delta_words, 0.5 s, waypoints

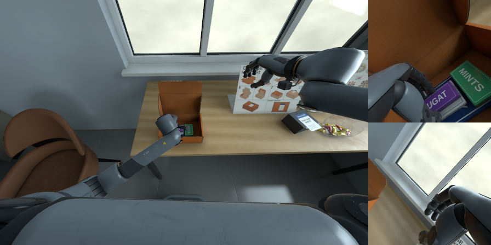R 264 296 417, -12 93 36, -33 -38 86, 31, tips 17 23 123, 26 71 125, 6 70 124, -15 71 121. L -59 615 398, 0 100 0, 0 0 -100, 31, tips 16 -18 124, 25 -66 125, 6 -66 125, -14 -65 121. Base. Head 1 55. Camera 1434, 0 82 58, 100 0 0

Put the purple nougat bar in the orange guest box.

R right 0 open 28t500487500i501514500m500515500r499514500 L right 0 open 7t500504500i500495500m500496500r500495500 B500500500
